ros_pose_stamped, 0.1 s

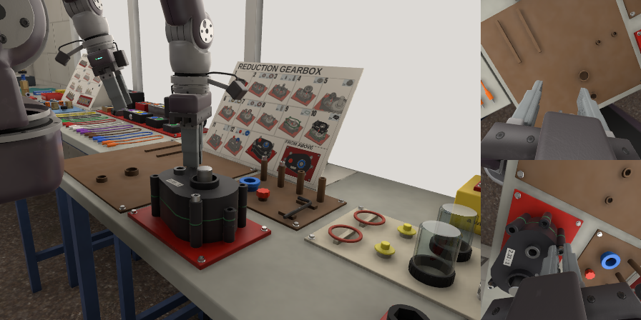R 365 -112 979, 0 -1 -100, 81 59 0, 11. L 374 191 1047, 25 -17 -95, -59 -80 -1, 57. Base. Camera 13 -607 1168, 66 69 -30, 73 -69 3
right_pose: {position: {x: 0.3652, y: -0.1121, z: 0.9786}, orientation: {x: 0.452, y: 0.892, z: -0.002, w: 0.004}}
right_gripper: {position: 0.0106}
left_pose: {position: {x: 0.3744, y: 0.1914, z: 1.0471}, orientation: {x: 0.939, y: -0.309, z: 0.145, w: 0.044}}
left_gripper: {position: 0.0567}
base: {forward: 0.0000, left: 0.0000, turn_left: 0.000}

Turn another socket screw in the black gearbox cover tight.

right_pose: {position: {x: 0.3654, y: -0.1103, z: 0.9779}, orientation: {x: 0.648, y: 0.762, z: 0.003, w: 0.003}}
right_gripper: {position: 0.0000}
left_pose: {position: {x: 0.3745, y: 0.1917, z: 1.0470}, orientation: {x: 0.939, y: -0.309, z: 0.145, w: 0.044}}
base: {forward: 0.0001, left: 0.0001, turn_left: 0.000}
